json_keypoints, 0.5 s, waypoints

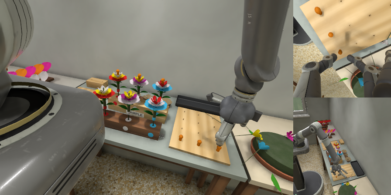R 442 -410 84, 5 -3 -100, 86 -50 6, 30, tips 0 -28 176, 30 124 157, 0 25 178, -30 123 159. Base. Camera -23 -204 451, 85 19 -49, 27 -96 8
{"arm": {"points": [435.1, -406.3, 203.4, 420.2, -397.2, 82.1, 463.0, -422.2, 85.1], "thumb": [0.0, -27.7, 175.7], "index": [30.3, 124.2, 157.1], "middle": [0.0, 25.3, 178.1], "ring": [-30.3, 122.8, 158.8]}, "base": [0.0, 0.0, 0.000]}

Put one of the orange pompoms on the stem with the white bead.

{"arm": {"points": [430.3, -406.6, 161.4, 416.0, -397.7, 40.0, 459.2, -422.4, 43.4], "thumb": [0.0, -27.9, 175.7], "index": [30.3, 124.6, 157.3], "middle": [0.0, 25.4, 178.0], "ring": [-30.3, 125.7, 156.6]}}
